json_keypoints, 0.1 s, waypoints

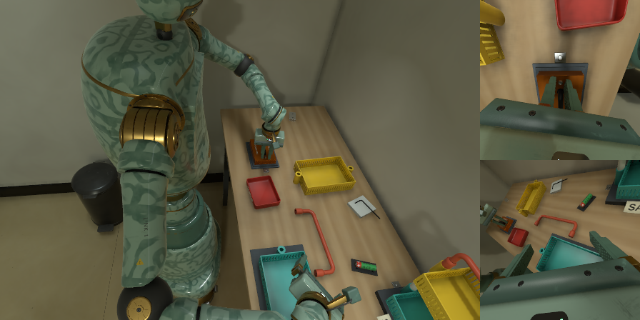R 449 -417 176, 42 68 -61, 68 -68 -29, 110. L 370 124 51, 0 -1 -100, -99 10 0, 17. Base. Camera 204 -670 861, 5 68 -73, 100 -1 7
{"right": {"points": [398.8, -498.0, 249.1, 404.9, -372.7, 195.3, 492.8, -460.6, 157.3]}, "left": {"points": [369.9, 125.4, 170.7, 351.6, 125.6, 50.6, 388.7, 121.7, 50.7]}, "base": [0.0, 0.0, 0.000]}

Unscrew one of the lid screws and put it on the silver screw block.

{"right": {"points": [398.9, -497.8, 249.4, 404.9, -372.5, 195.5, 492.8, -460.5, 157.7]}, "left": {"points": [370.0, 125.5, 168.6, 351.8, 125.5, 48.6, 388.9, 121.7, 48.7]}, "base": [0.4, 0.1, -0.001]}
